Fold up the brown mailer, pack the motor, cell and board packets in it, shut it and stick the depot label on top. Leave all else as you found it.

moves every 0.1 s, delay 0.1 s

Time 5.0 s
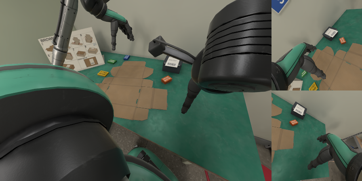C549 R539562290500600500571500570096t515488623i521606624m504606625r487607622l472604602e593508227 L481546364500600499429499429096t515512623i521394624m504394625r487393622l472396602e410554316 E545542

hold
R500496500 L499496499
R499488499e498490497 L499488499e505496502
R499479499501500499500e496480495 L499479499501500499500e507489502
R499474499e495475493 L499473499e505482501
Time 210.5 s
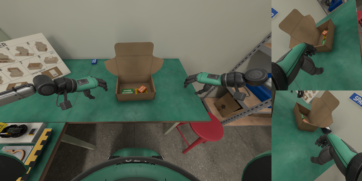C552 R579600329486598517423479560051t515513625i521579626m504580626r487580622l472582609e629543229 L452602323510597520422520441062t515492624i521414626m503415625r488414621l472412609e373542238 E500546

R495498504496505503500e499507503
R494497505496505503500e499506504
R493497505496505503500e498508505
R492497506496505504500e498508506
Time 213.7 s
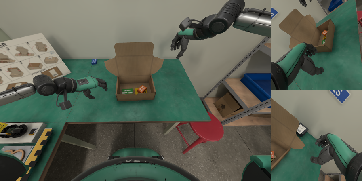C552 R555562361494598517487483598051t515513625i521579626m504580626r487580622l472582609e618523266 L452602323510597520422520441062t515492624i521414626m503415625r488414621l472412609e373542238 E500546

R507487505503505498500e498488499
R506490504503504498500e498489499
R505492503503504499500e498493500
R503492502e499494499
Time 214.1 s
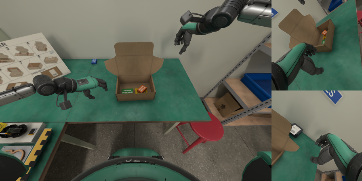C552 R558557363498598522493478597051t515513625i521579626m504580626r487580622l472582609e617518265 L452602322510597520422520441062t515492624i521414626m503415625r488414621l472412609e373542238 E500546

R502496501501502500500
hold
R500499500
hold
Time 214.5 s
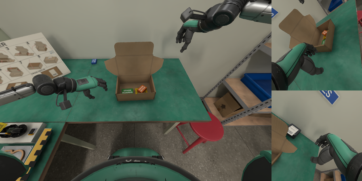C552 R559555364499597523496477597051t515513625i521579626m504580626r487580622l472582609e617516265 L452602322510597520422520441062t515492624i521414626m503415625r488414621l472412609e373541238 E500546

hold
R492500501t500503500i500498500m500498500r500498500l500499500 L505497502502506499500t500498500m501502500r500502500l500502500
R484500502t500506500i500495500m500492500r500492500l500494500 L510494504503513498500t500492500i500506499m501507500r500507500l500507500
R480500504i500495500m500494500r500490500l500490500 L512493506503515497500t500489500i500510500m500510500r500510500l500510500
R480500504500500499500t500505500i500494500m500494500r500494500l500496500 L513494506504515497500t500495500i500510500m500505500r500505500l500504500
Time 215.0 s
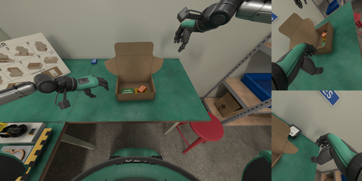C552 R555555365499597523496477597046t515516625i521577626m504577626r487578622l472580609e615516267 L454600323513597521417523449058t515489624i521416626m504417625r488417621l473415609e374544239 E500546

R480500503t500505500i500494500m500495500r500496500l500496500 L513496506504515497500t500497500i500505500m500504500r500504500l500504500
R480500503 L514499506504515498500i500501500m500501500
R481500503t500502499m500499499 L515503507504515498500t500494500i500502500m500502500
R481500503t500506499i500496499m500498499e488494511 L516507508504515497500t500501500i500501500m499500500
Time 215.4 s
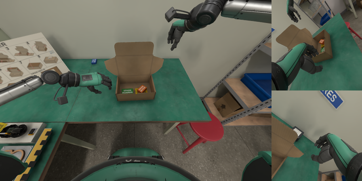C552 R547555366499597523496477597033t515522625i521570626m504570626r487570622l472573609e611514273 L461599326522595523409529470043t515483624i521425625m504424625r488424621l473423609e377553243 E500546

R480500503t500502500i500500499m499500500e487493511 L518512508504515497500t500496500i500503500m500502500
R482499503i500501500e487495511 L517513507504514498500t500501500i500500499m500501500
R489499502m500501500e492498507 L511508504502509498500i500499500
Re498500502 L504502502t500501500i500499500
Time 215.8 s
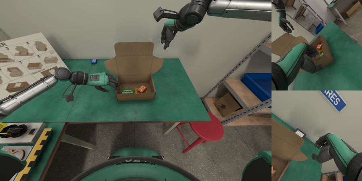C552 R539555368500597523496477597029t515525624i521569625m504569625r487570622l472572609e605512278 L468603329531592523406534493039t515480624i521427625m504426625r488425621l473423609e384565250 E500546

hold
hold
hold
hold
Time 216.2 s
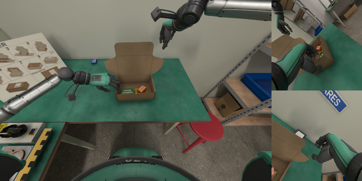C552 R538555368499597523496477597030t515525624i521570625m504570625r487570622l472572609e605512278 L469604330533592522406535496040t515481624i521426625m504426625r488425621l473423609e385566252 E500546

R487500499 L502505501
R474500498 L504509502
R468500497 L504511502
R468499498e479492513 L503511503
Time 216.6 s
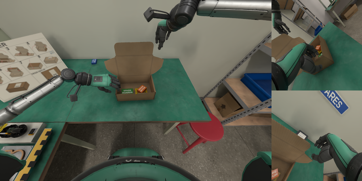C552 R530555367499597523496477597030t515525624i521570625m504570625r487570622l472572609e602511281 L471606330533592522406535496040t515481624i521426625m504426625r488425621l473423609e385568252 E500546

R469499498 L504511503
R470499497501500500500 L504510503
R470500497 L504510502
R472500498 L504510502
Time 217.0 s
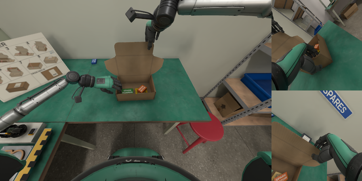C552 R517555366500597524496476597030t515525624i521570625m504570625r487570622l472572609e593509286 L472611332533592522406535495040t515481624i521426625m504426625r488425621l473423609e388570253 E500546

R482500498 L502506501
R493500499
hold
L501500500
